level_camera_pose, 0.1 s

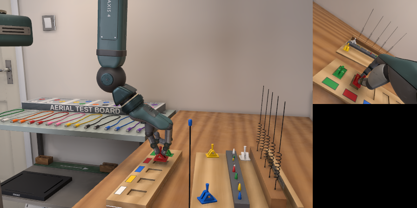R 8 283 795, 7 98 16, 93 -1 -36, 0, tips 15 38 124, 16 55 125, 7 44 66. Base. Camera 342, 0 19 98, 100 1 0
R502571449507598516593499464000t500500500i500500500m500500500 B500500500

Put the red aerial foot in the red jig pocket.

R502573449507599516593499464000t501504499i500496499m500500501
